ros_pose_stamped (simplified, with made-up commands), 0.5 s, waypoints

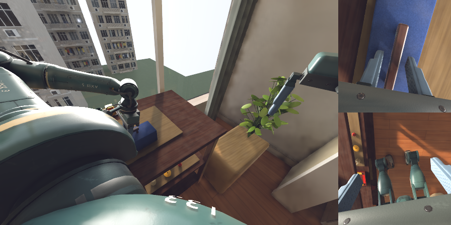R 415 -39 333, 0 0 -100, 0 -100 0, 110. L 209 419 106, -25 4 -97, 16 99 1, 36. Base. Head 43 39. Camera 92 58 494, 57 53 -63, 68 -73 0
right_pose: {position: {x: 0.4147, y: -0.0386, z: 0.3325}, orientation: {x: -1.000, y: 0.000, z: 0.000, w: 0.000}}
right_gripper: {position: 0.1100}
left_pose: {position: {x: 0.2087, y: 0.4192, z: 0.1064}, orientation: {x: -0.078, y: -0.989, z: -0.013, w: 0.126}}
left_gripper: {position: 0.0362}
base: {forward: 0.0000, left: 0.0000, turn_left: 0.000}
head: {pan: 0.750, tilt: 0.680}

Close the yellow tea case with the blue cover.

right_pose: {position: {x: 0.4146, y: -0.0386, z: 0.3325}, orientation: {x: -1.000, y: 0.000, z: 0.000, w: 0.000}}
left_pose: {position: {x: 0.2090, y: 0.4188, z: 0.1019}, orientation: {x: -0.078, y: -0.989, z: -0.013, w: 0.125}}
left_gripper: {position: 0.0002}
base: {forward: 0.0000, left: -0.0001, turn_left: 0.000}
